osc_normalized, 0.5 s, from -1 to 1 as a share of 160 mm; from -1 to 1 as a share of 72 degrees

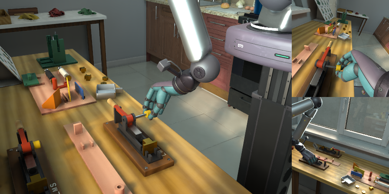R 343 -194 912, 43 -16 -89, -28 -96 3, 10, tips 14 32 124, 22 60 125, 4 54 125, -12 52 122, -27 53 109. Camera 820 396 1331, -56 -71 -43, -79 62 0

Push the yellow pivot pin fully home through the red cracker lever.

[-0.021, -0.005, 0.003, 0.000, 0.000, 0.000, 1.00, 0.003, -0.028, 0.008, 0.000, 0.010, 0.003, -0.002, 0.008, 0.011, 0.000, 0.000, 0.000, 0.000, 0.000, 0.000]
